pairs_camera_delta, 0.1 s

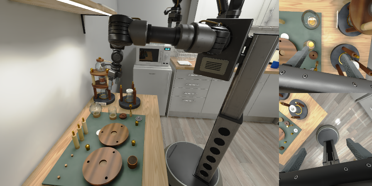R 240 -431 897, -3 88 47, 61 -35 71, 110. L -182 -55 867, -23 83 51, 28 -45 85, 89. Base. Camera 1361, 3 -88 -47

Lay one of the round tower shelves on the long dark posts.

R: position x=+0 y=+0 z=+1 | L: position x=-3 y=+49 z=-36 rotation rx=-1.1 ry=+5.1 rz=-0.2 | base forward=+0 left=+0 turn_left=+0.0
